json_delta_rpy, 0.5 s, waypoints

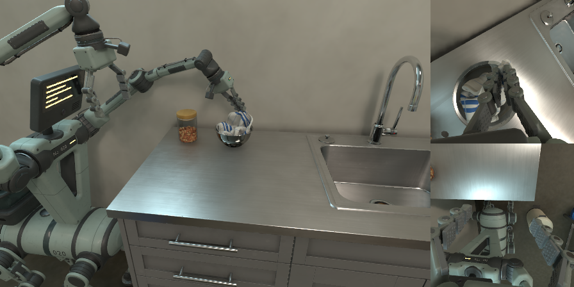R 476 -180 1187, 9 13 -99, -22 -97 -15, 101. L 795 209 1062, 55 25 -80, 81 -41 43, 4. Camera 862 -822 1406, -15 89 -44, 99 16 -2

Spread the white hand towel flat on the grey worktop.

{"right": {"position": {"x": 44.2, "y": -7.0, "z": -4.2}, "rotation": {"roll": 15.2, "pitch": -4.1, "yaw": -21.3}, "grip": 0.69}, "left": {"position": {"x": -14.3, "y": -18.5, "z": 127.4}, "rotation": {"roll": 3.1, "pitch": -12.8, "yaw": -3.2}, "grip": 0.00}}
